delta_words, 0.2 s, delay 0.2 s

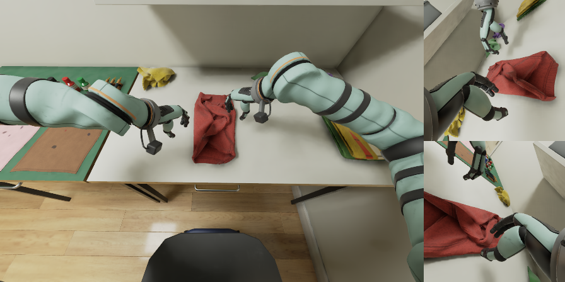R 78 340 323, 0 100 8, -72 -6 69, 35, tips 13 16 105, 18 64 105, 3 64 105. L -100 337 256, -1 99 10, -60 8 -80, 36, tips 12 -15 105, 18 -64 105, 4 -64 105. Base. Head 0 41. Camera 1224, 0 84 54, 100 0 0

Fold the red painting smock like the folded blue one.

R down 22 near 68 tipaway 1 cw 5 tipleft 1 close 1t500500500i500500500m500500500 L right 31 down 22 near 33 tipaway 1 close 1t500500500i500500500m500500500 B500500500 E500500
